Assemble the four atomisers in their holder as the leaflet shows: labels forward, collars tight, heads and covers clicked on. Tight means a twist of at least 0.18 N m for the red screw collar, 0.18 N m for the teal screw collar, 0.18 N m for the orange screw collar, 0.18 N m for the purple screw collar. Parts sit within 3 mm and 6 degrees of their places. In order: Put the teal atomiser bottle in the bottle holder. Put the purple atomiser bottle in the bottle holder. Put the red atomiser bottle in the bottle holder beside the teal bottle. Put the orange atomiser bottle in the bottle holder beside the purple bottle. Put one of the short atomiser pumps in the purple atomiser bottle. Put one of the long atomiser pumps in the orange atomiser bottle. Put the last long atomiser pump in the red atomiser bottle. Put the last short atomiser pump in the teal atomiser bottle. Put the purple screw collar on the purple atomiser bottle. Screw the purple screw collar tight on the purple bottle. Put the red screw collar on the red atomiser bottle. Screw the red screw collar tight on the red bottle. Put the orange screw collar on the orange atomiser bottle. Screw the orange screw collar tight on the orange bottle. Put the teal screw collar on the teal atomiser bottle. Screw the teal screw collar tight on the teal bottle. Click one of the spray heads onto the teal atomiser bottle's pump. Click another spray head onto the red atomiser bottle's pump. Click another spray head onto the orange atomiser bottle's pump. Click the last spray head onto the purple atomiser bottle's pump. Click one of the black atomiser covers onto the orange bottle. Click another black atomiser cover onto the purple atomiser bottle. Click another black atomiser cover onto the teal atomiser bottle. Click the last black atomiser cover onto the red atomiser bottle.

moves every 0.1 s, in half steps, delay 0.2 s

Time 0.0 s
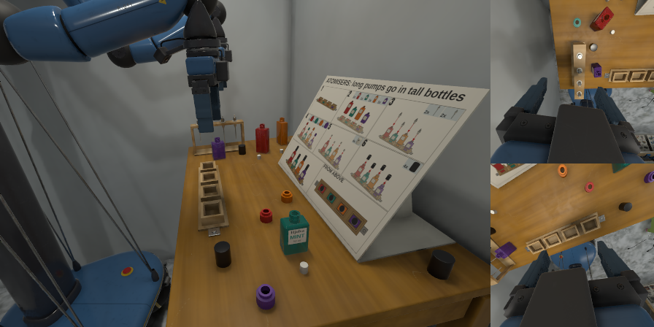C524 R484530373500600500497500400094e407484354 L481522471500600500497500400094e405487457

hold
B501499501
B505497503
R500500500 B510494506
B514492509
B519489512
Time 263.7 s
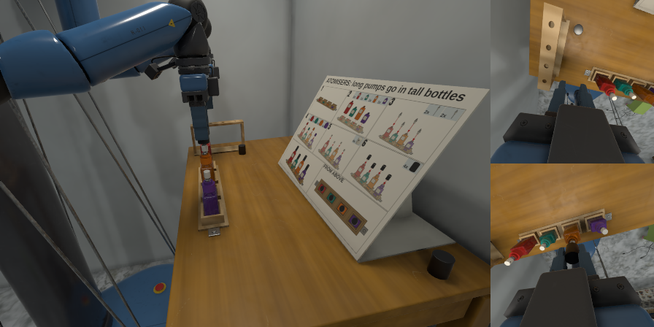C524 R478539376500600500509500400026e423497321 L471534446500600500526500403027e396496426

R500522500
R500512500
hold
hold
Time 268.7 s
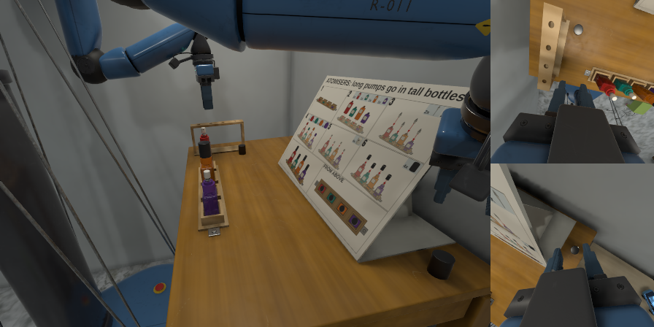C524 R575548316529589536577500437041e482476311 L471535446500600500526500403027e396497426

R500550500e503538500 L500550500e497542500
R500542500e500540500 L500544500e500540500
R500538500e500540500 L498538501e500540500
R500534500e498542501 L498532501e503540500
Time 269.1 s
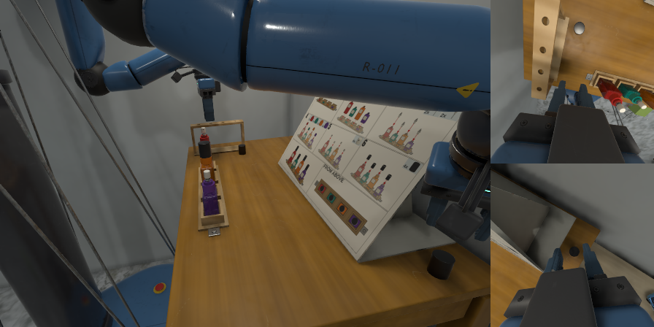C524 R575558316529589536577500437041e482484310 L471545446500600500526500403027e396506426

R500522500e496540501 L500522500e504536502
hold
hold
hold
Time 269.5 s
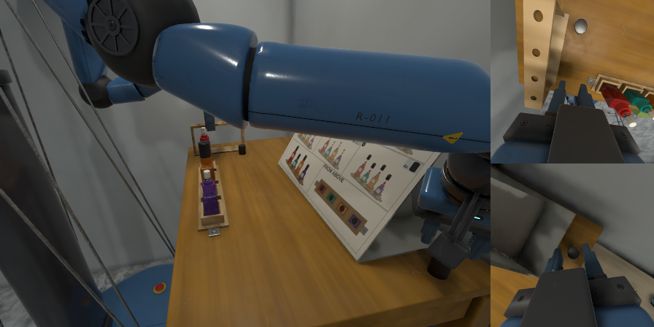C524 R575565316529589536577500437041e482493311 L471552446500600500526500403027e396515426

hold
hold
R497524500
R497546500
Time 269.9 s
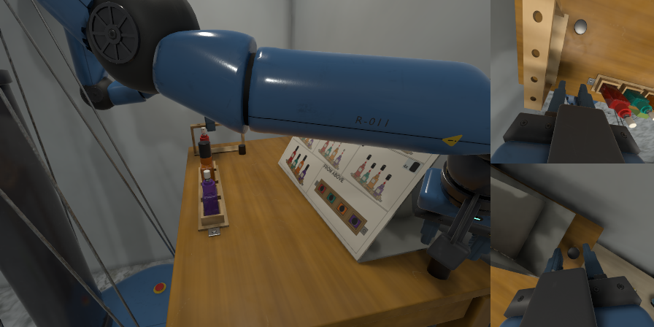C524 R575565316529589536577500437041e482494311 L471552446500600500526500403027e396515426

R497546500
R499532498
R499518498
hold
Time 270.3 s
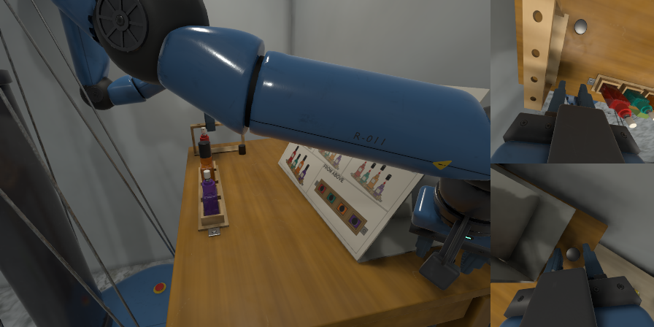C524 R575573316529589536577500437041e484491310 L471552446500600500526500403027e396515426

hold
hold
R500500500500500500460
hold
hold
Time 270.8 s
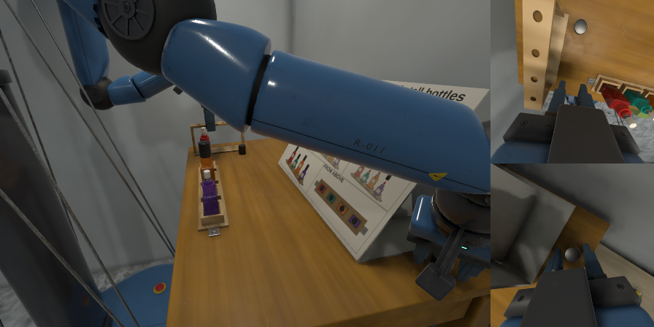C524 R575575316529589536577500437041e486490310 L471552446500600500526500403027e396515426

hold
hold
hold
R498496501
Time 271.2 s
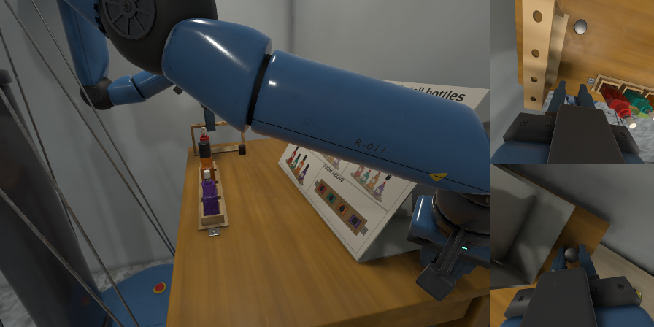C524 R575575316529589536577500437026e486490310 L471552446500600500526500403027e396515426

R497480500
R489464496
R470454490
R449452486
R431450485502504499500
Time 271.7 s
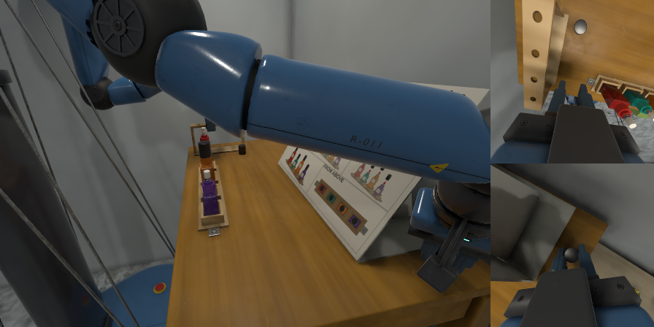C524 R574571316530589536577500436026e482493310 L471552446500600500526500403027e396515426

R416450489502508499500
R406452499500510500500
R403454512500512500500
R402456527502514499500
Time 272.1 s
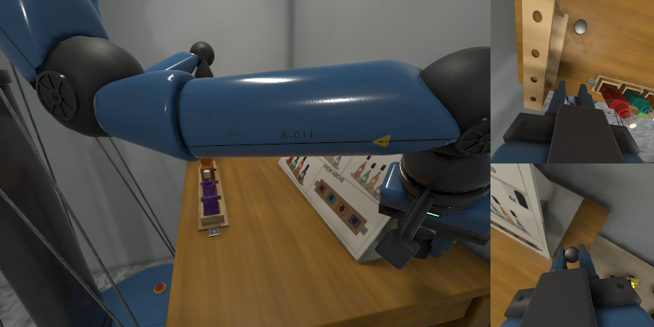C524 R562561313531588535576499435026e463506312 L471552446500600500526500403027e396515426

R405458540502516499500
R409462552502516499500
R411466558501516502500
R412470563501516502500
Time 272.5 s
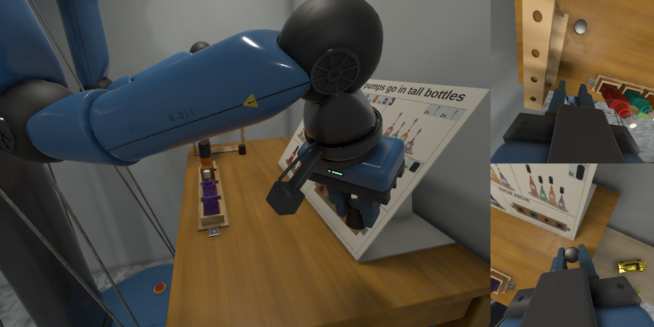C524 R538550318536588531567498426026e440514318 L471552446500600500526500403027e396515426

R414472566501516502500
R416472567501516502500
R413474567501516502500
R410478567503516500500
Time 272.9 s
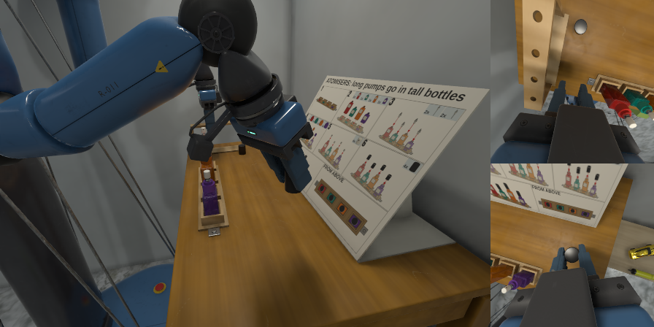C524 R519542332540588526557498418026e420515322 L471552446500600500526500403027e396515426

R410480564504514502500
R413486557502512503500
R419494549500510503500
R435504540
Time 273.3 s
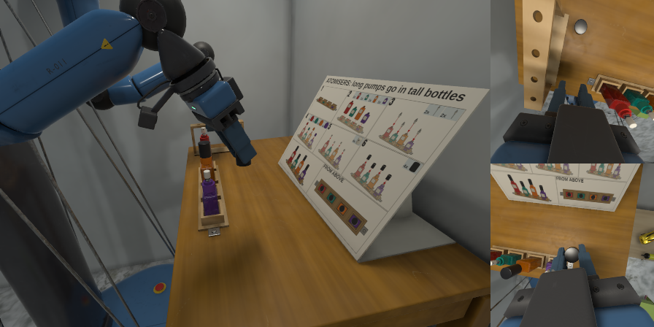C524 R499537346542588521547499412026e401512317 L471552446500600500526500403027e396515426

R449516532501502502500
R467528520
R486532508
R495522504
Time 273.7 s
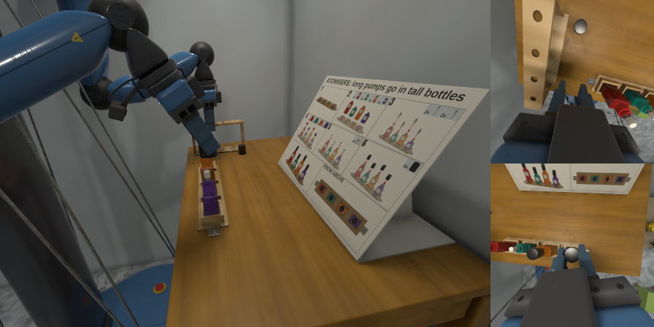C524 R484538355542589519542499409026e395508304 L471552446500600500526500403027e396515426

hold
R500500500
hold
hold
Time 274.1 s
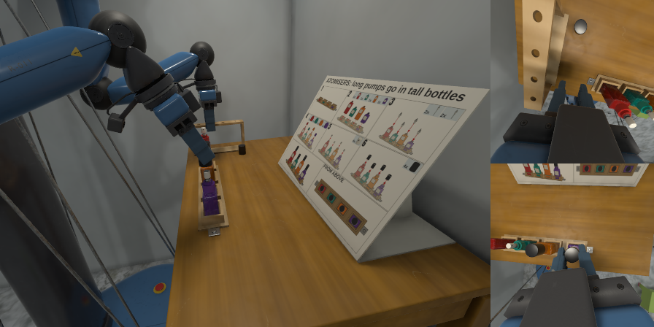C524 R482542357542589519542500409026e394507301 L471552446500600500526500403027e396515426

hold
hold
R500500500
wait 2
R500514500
R500530500
R499536498
R499534498
R500528500
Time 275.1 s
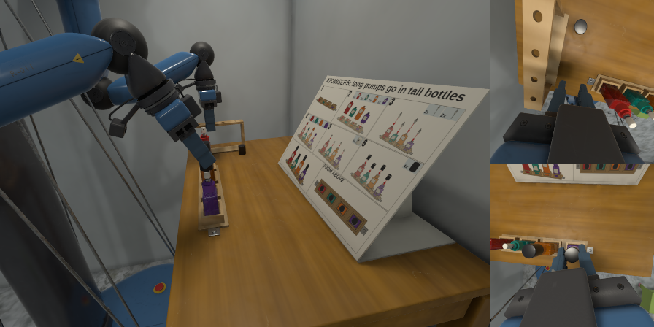C524 R482546357542589519542500409026e393507301 L471552446500600500526500403027e396515426

R500522500
R500512500
R499508498500500500500
hold
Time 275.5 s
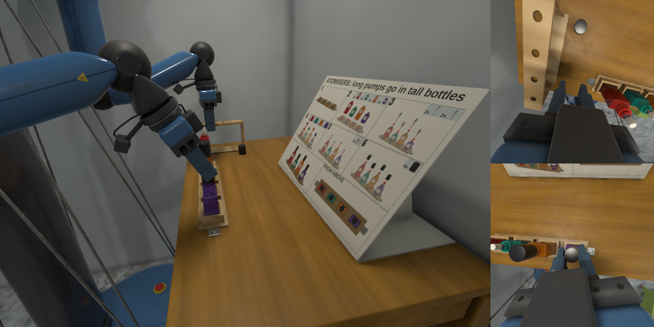C524 R483552357542589519542500409026e392507300 L471552446500600500526500403027e396515426

hold
R500482500
R500458500500500500500
R501452502
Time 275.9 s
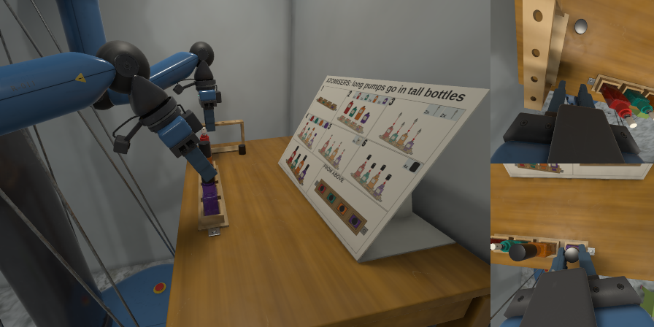C524 R482552357543588519542500409026e392506300 L471552446500600500526500403027e396515426

R500464500498500501500
R500480500
hold
hold
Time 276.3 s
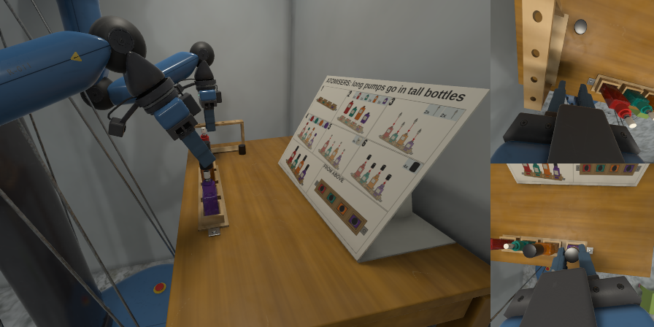C524 R482543357542589519542500409026e393507301 L471552446500600500526500403027e396515426

hold
hold
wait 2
R497514500
R497530500
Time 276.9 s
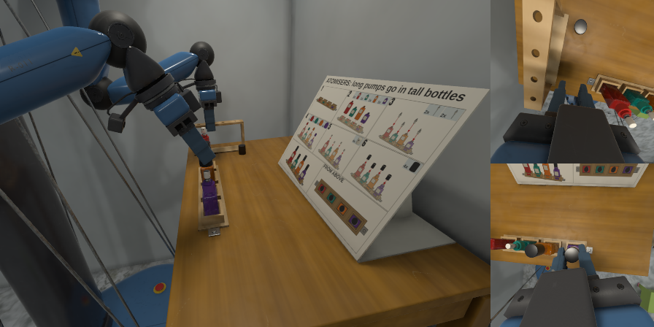C524 R482542357542589519542499409026e394507301 L471552446500600500526500403027e396515426

R500536500502500499500
R500534500
R499528498
R499522498
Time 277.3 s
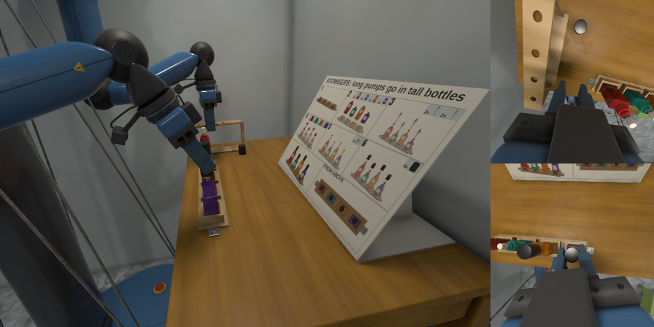C524 R482549357542588519542500409026e393507300 L471552446500600500526500403027e396515426

R500512500
hold
hold
R500504500
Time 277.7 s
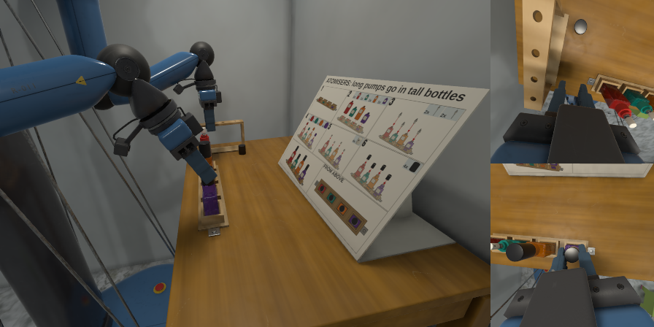C524 R482553356542588519542500409026e392506300 L471552446500600500526500403027e396515426

R501510502
R501516502
R501518502
R503518500
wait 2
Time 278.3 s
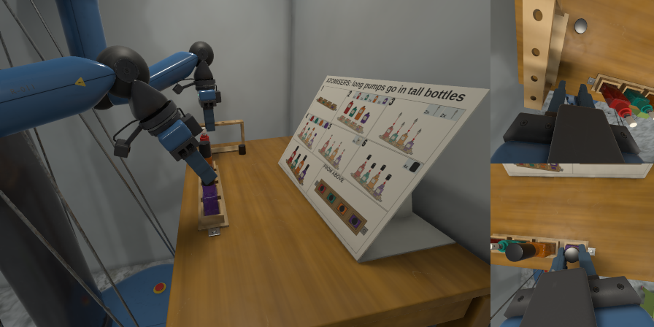C524 R482553357543588519542499409026e392506300 L470552446500600500526500403027e396515426

R500510500500500503515 L520506503502488496514
R500502500500500500500 L539512505503472490500
R501500502 L557514509506454485500
L570516512511440481500
